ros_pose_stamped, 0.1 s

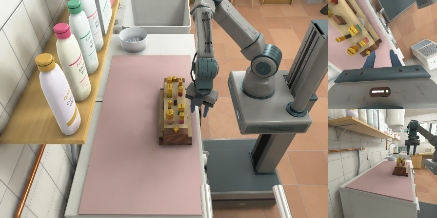R 376 236 225, 1 -1 -100, -87 49 -1, 42. Base. Camera 523 942 1038, -1 -66 -75, -100 2 -1
pose: {position: {x: 0.3756, y: 0.2359, z: 0.2245}, orientation: {x: -0.505, y: 0.863, z: -0.007, w: 0.002}}
gripper: {position: 0.0417}
base: {forward: 0.0000, left: 0.0000, turn_left: 0.000}

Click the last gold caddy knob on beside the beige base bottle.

finished: true
